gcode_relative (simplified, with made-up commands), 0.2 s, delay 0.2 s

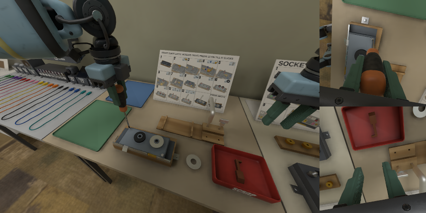R 393 -322 208, 0 0 -100, 34 94 0, 32. L 515 110 212, 1 0 -100, 92 -39 1, 29. Base. Camera 223 -5 420, 76 -4 -65, -5 -100 0

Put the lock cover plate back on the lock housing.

T2 G91 G1 X-0.3 Y-0.3 Z-1.0 A0.0 B0.0 C0.0 S0.0
